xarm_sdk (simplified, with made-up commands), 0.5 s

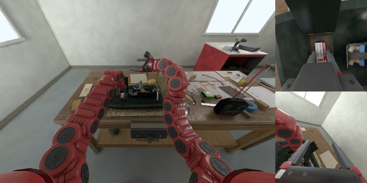R 760 16 337, 66 70 -28, 74 -53 42, 79. L 769 135 31, 21 0 -98, 0 -100 0, 33. Camera 166 0 611, 75 0 -66, 0 -100 0
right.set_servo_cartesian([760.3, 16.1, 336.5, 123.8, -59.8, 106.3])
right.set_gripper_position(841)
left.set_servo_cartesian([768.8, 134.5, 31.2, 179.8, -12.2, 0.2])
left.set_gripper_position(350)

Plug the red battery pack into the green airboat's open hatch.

right.set_servo_cartesian([762.0, 16.4, 335.4, 124.0, -59.9, 106.2])
left.set_servo_cartesian([768.9, 134.2, 36.7, 180.0, -11.6, 0.1])
left.set_gripper_position(0)
